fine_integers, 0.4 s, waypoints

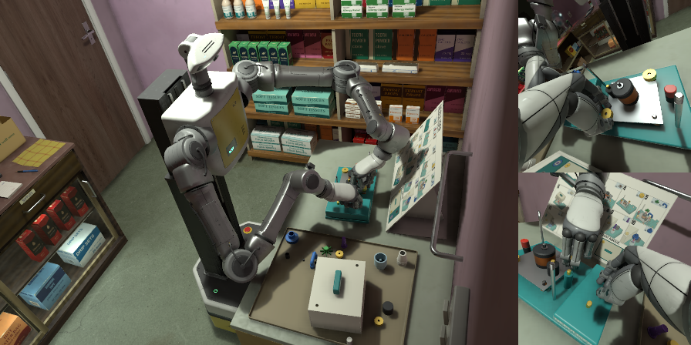R 545 -36 62, 4 29 -96, 97 23 11, 5, tips 17 39 134, 26 61 136, 7 61 135, -11 43 71. L 573 73 48, 0 -2 -100, 81 59 -1, 17, tips 16 -34 133, 25 -67 135, 7 -67 135, -10 -44 66. Base. Camera 832 -1061 1168, -39 65 -65, 91 37 -18
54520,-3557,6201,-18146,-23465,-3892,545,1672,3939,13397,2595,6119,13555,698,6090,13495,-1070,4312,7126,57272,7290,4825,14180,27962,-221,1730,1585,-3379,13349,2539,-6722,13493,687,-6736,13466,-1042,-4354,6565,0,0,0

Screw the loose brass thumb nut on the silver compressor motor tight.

54304,-3586,4534,-18050,-23218,-3474,1478,1582,3724,13441,2601,6137,13561,777,7448,14217,-1070,4308,7067,57284,7051,4889,17892,25836,-174,1911,1579,-3245,13363,2475,-6788,13488,691,-6800,13493,-1042,-4354,6665,3,4,6
